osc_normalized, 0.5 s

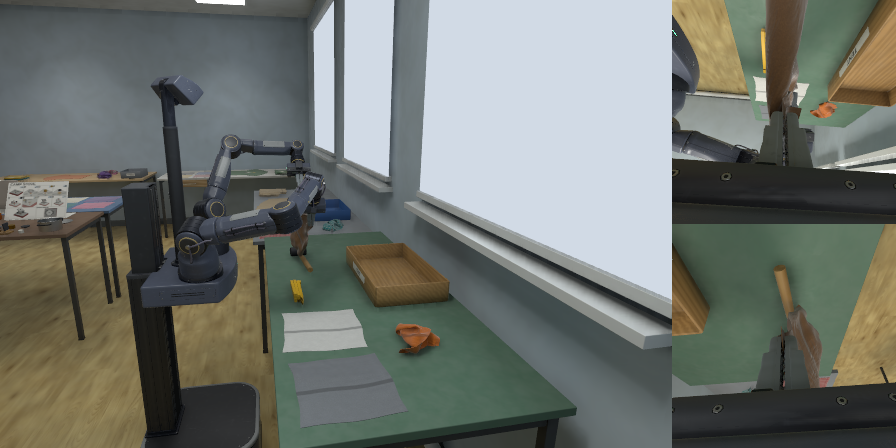R 496 75 255, -1 48 -88, -100 -2 0, 2. L 471 266 384, 1 -68 -73, 100 2 0, 2. Base. Camera 312 -1622 688, 17 95 -25, 99 -17 0

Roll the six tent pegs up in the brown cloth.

[0.006, -0.188, 0.212, -0.382, -0.013, -0.001, 1.00, 0.057, -0.008, -0.171, 0.307, 0.006, 0.000, 1.00, 0.000, 0.000, 0.000]
